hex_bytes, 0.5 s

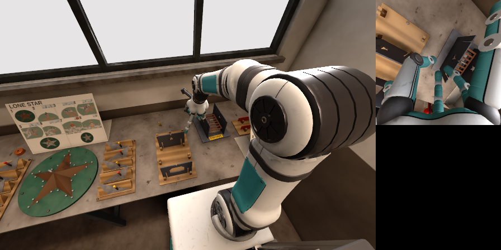R 40 553 546, -7 96 28, 99 11 -11, 26, tips 0 -21 147, 113 -36 129, 12 17 147, -12 17 147, -113 -36 129. Base. Camera 750, 0 76 65, 100 0 0

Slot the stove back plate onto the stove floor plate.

7546FE7BF800811374D66800800800800800800800800800800800800800800800800800800
